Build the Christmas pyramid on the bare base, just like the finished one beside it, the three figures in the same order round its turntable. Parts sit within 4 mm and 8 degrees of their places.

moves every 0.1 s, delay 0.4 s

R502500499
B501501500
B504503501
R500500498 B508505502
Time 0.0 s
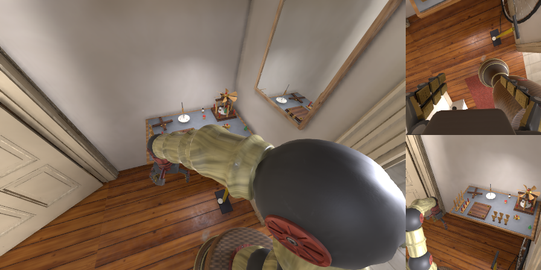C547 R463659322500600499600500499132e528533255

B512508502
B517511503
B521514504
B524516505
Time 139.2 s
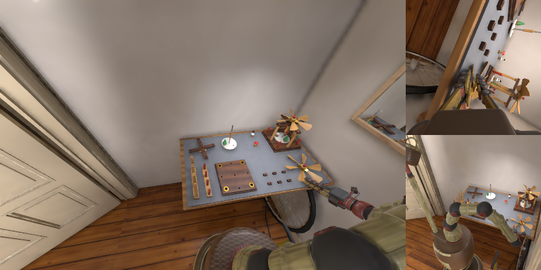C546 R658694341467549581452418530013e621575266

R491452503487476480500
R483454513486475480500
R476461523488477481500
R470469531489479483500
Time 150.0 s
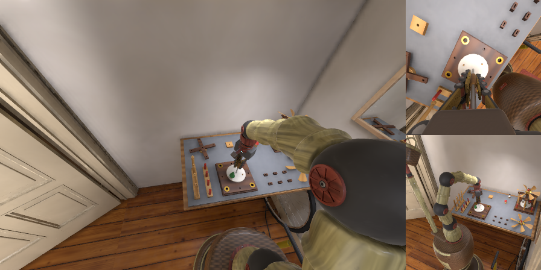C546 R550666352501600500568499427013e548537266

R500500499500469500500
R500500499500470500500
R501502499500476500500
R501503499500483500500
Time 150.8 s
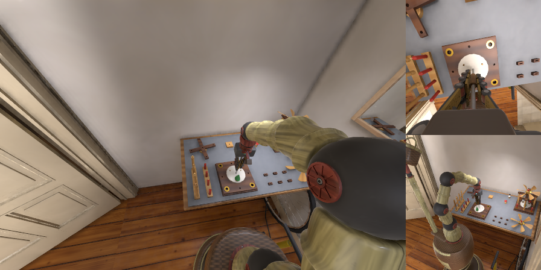C546 R550669352501600500600499505013e548537267

hold
R501500499500499500533
hold
hold
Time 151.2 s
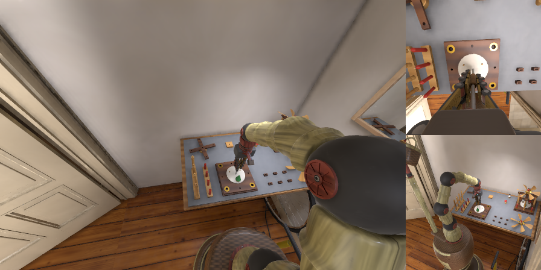C546 R550670352500600500599500515013e548538268

hold
hold
hold
hold
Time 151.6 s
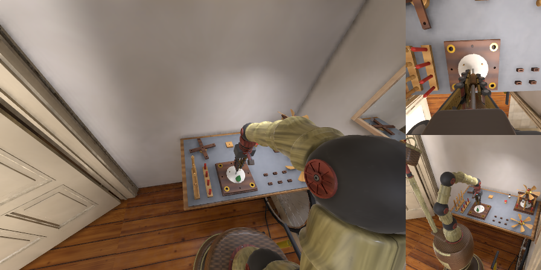C546 R550670352500600500599500516013e548538268

hold
hold
hold
R501494499
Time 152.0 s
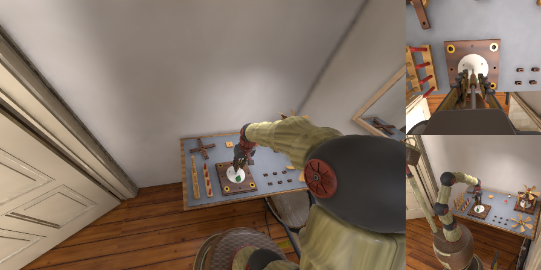C546 R550670352501600499599500516030e548538268

R500485499
R500473499
R501463499
R501457499
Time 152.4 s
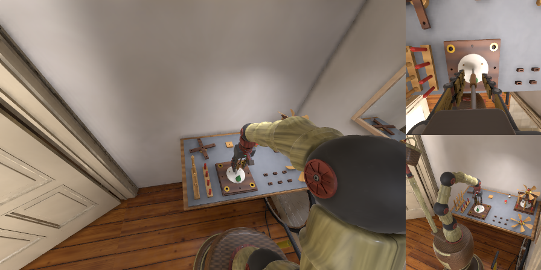C546 R550670352501600500599500516046e548538268

R501455499
R501458500
R502462502500500500500
R506469508501498501500
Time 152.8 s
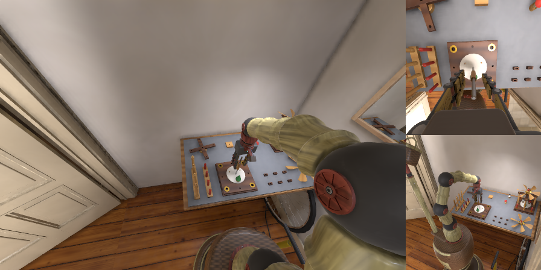C546 R550658352501600500599499516046e548535260

R513476516501496501500
R520486525501494501500
R525498532502492501500
R529509536504490501500
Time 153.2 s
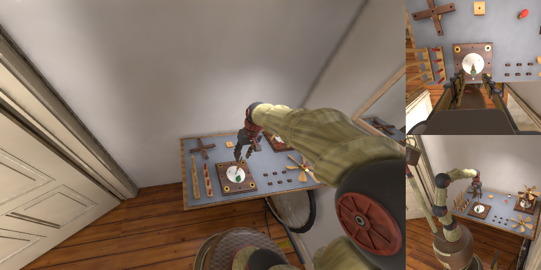C546 R550643353501600500599499516046e548533256

R531516537505488502500
R532520536505488502500
R532523536505488501500
R532524537505487501500
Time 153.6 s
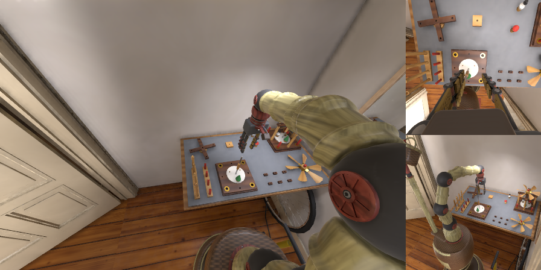C546 R558637363498600502597501525046e549533263

R532524537505487502500
R532524536505488502500
R531524536505488501500
R531524536505488501500
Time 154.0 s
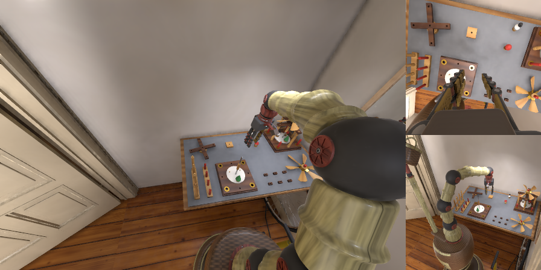C546 R570645379494600507591502541046e555538278

R531525536505488501500
R529525534505488501500
R526525531505489501500
R521525525504492501500
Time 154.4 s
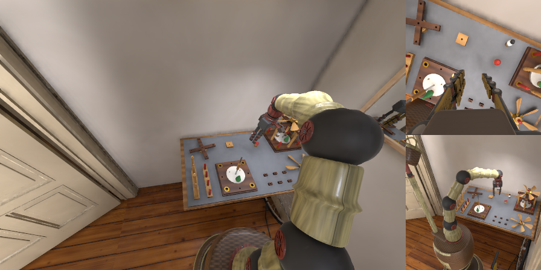C546 R584656395489599511581503558046e563546294

R514525516503495501500
R507521508502497500500
R502515502
R499508500
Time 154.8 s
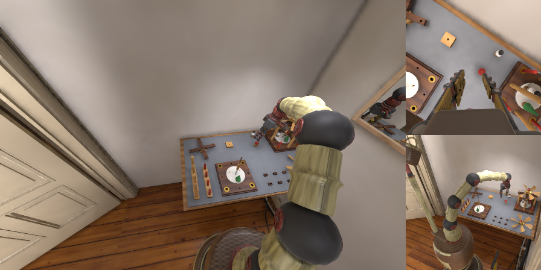C546 R596667410484598514570501572046e573559309

hold
hold
hold
hold
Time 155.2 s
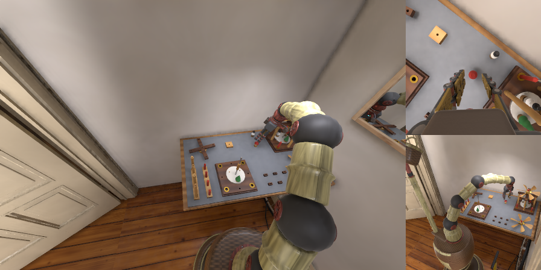C546 R600678415482597515566500575046e577566315

hold
R497497498
hold
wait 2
R500505499
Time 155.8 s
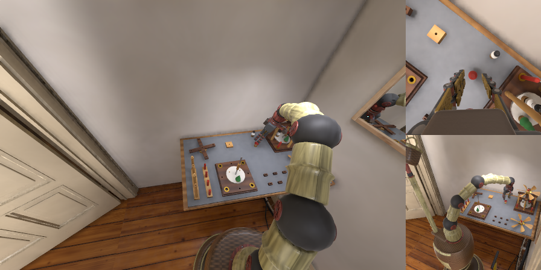C546 R600678415482597515566500575046e577566315

R500512498
R500518498
R499519499
R499519499
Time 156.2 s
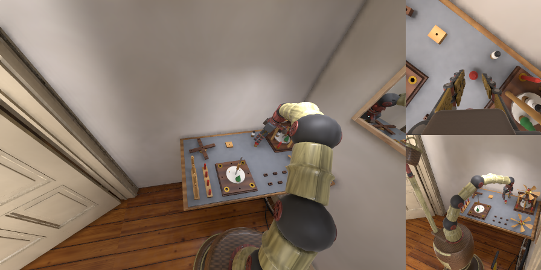C546 R600678415482597516566500575046e577566315

R499517499
R499513499
R499508498
R499502499
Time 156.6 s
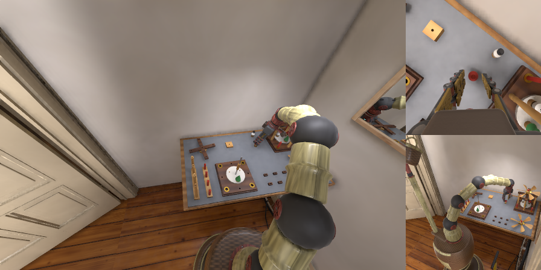C546 R600687415482597515566500575046e578570318

hold
hold
hold
R499498499501500500460
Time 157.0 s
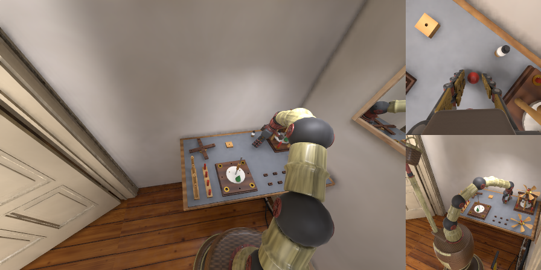C546 R600692414482597515566500575046e578572319

R499498499501500500460
R499498498500500500460
hold
hold
R499498499500500500460
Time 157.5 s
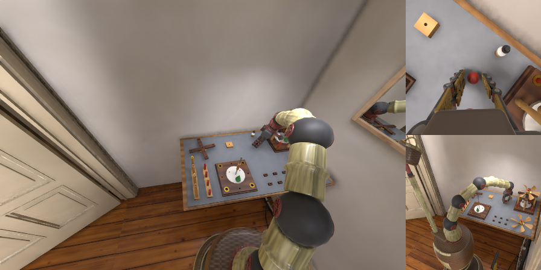C546 R600692415482597516566500575046e578572318

R499498499500500500462
hold
hold
hold
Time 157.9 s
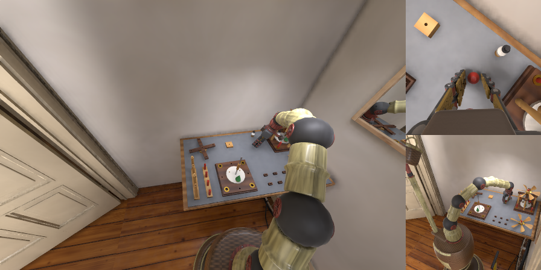C546 R600692415482597516566500575038e578572319

hold
hold
R499494499
R499487499
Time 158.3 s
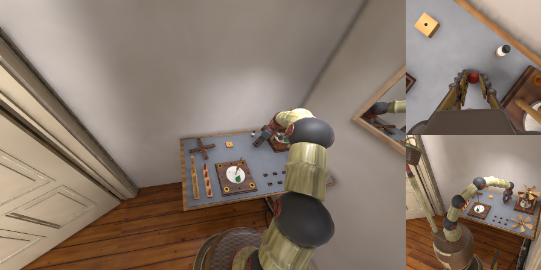C546 R600692415482597516566500575029e578572319

R496480495500498500500
R491476488500494500500
R483474478500489500500
R475476467500483500500
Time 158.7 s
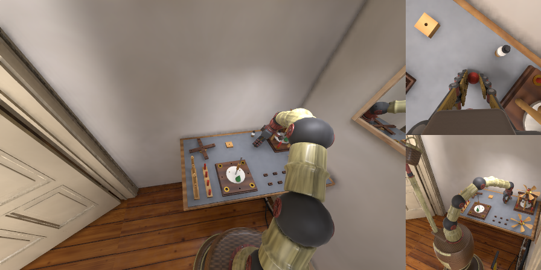C546 R600691415482597516566500575029e578571318

R470480459499479500500
R467482456499478500500
R466483456499477500500
R466485455499476500500
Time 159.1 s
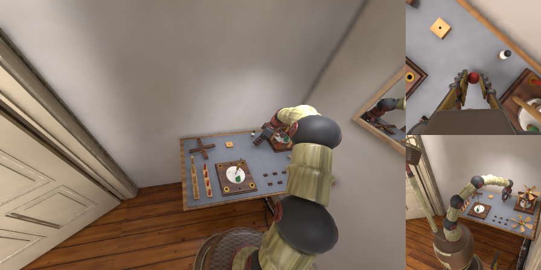C546 R595682408480597514556499583029e574562310

R466485455499476500500
R466485455499477500500
R467485456498477500500
R468486457498477501500
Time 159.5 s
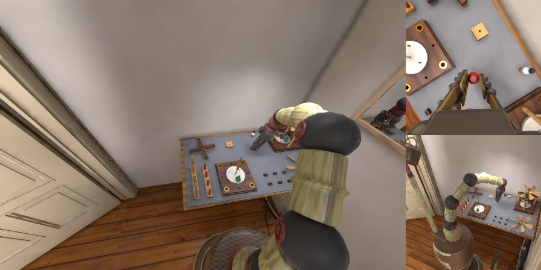C546 R583675392478597508531499595029e568554301

R472490462499480501500
R477494468499483501500
R483501475499487500500
R488510484499491500500
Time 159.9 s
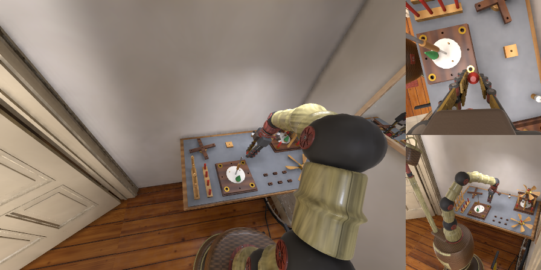C546 R570669374477597500497499600029e561545288

R493515491499495501500
R498513496
R500508498
R501503498
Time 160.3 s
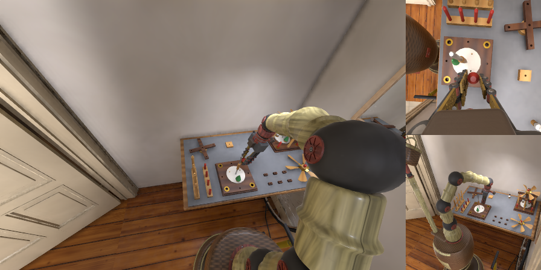C546 R559668360478597493470500595029e555542280

hold
hold
R500498499
hold
